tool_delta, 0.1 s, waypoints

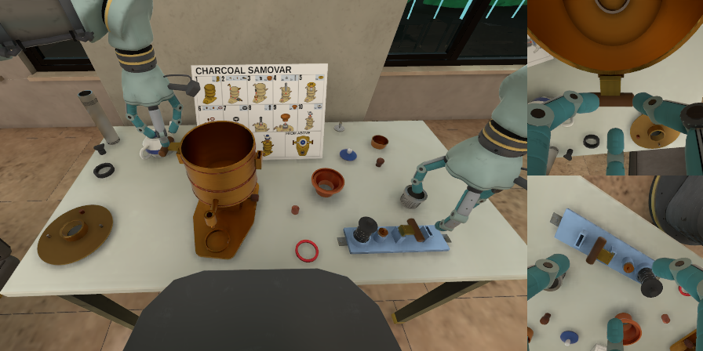R 345 374 265, 0 100 0, -100 0 -5, 87, tips 0 -57 147, 42 24 147, -42 24 147. L -226 325 423, -5 100 0, 42 2 -91, 38, tips 0 28 146, 23 -13 146, -23 -13 146. Base. Camera 570, 0 74 67, 100 0 0

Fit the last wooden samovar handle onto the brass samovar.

R484484550500500497481t500509500i490494500m510494500 L484513485500500502503t500501500i501499500m499499500 B500500500
